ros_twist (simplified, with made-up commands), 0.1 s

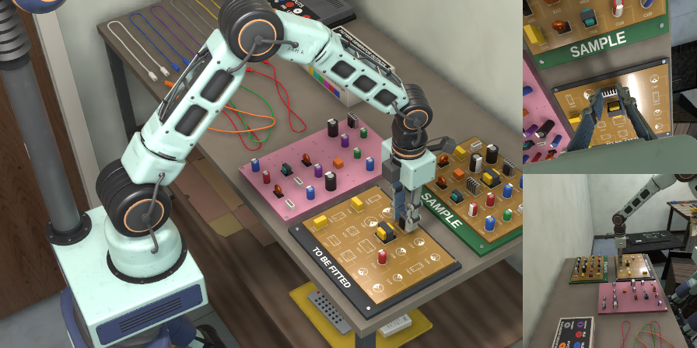R 538 -86 35, 0 0 -100, 8 -100 0, 29. Camera -176 -1094 1312, 28 68 -68, 89 -44 -7

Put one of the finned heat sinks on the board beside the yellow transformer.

twist: {linear: {x: 0.000, y: 0.000, z: 0.005}, angular: {x: 0.00, y: 0.00, z: 0.00}}
gripper: {position: 0.044}
